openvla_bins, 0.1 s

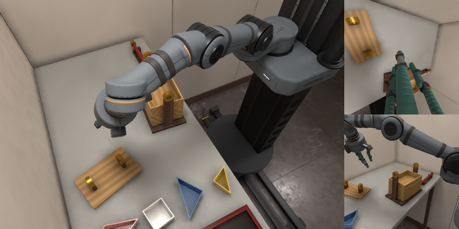R -199 15 762, -36 19 91, -87 -42 -26, 46. Base. Camera 838, 1 -59 -81

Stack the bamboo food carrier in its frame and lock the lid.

128 128 128 128 128 128 92 128 144 128
